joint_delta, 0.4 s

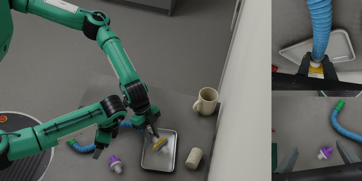R joints 93 35 -89 77 100 -106 33, 648 -236 173, -25 -5 -97, -20 98 0, 89. L joints 78 5 -85 56 -114 57 -156, 810 -62 48, 45 -27 -85, 52 86 1, 27. Torso joints 578. Camera 967 -1053 1455, -15 64 -75, 96 28 4

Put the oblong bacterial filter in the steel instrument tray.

R500500500499500500499500 L488498496492494484500473
